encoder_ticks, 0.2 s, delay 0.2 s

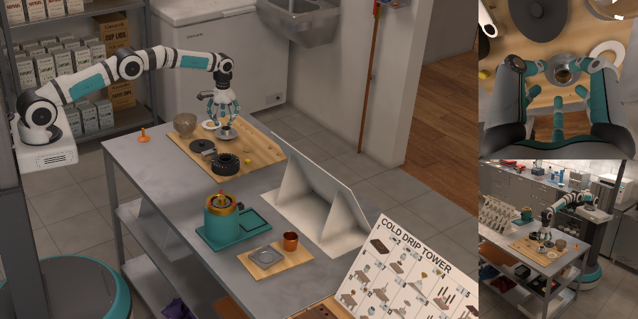R joints -9 68 39 0 72 -25, 793 115 887, 0 0 -100, 83 56 0, 66, tips 0 -41 146, 38 -13 146, 24 33 146, -24 33 146, -39 -13 146. Torso joints 662. Base. Camera -4 -2009 2146, 32 78 -54, 93 -37 1
1947,2822,2496,2047,2872,1762,66,0,-41,146,38,-13,146,24,33,146,-24,33,146,-39,-13,146,662,0,0,2048

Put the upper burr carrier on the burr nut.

1946,2828,2487,2047,2876,1762,66,0,-41,146,39,-12,146,24,33,146,-24,34,146,-39,-12,146,662,6,3,2048
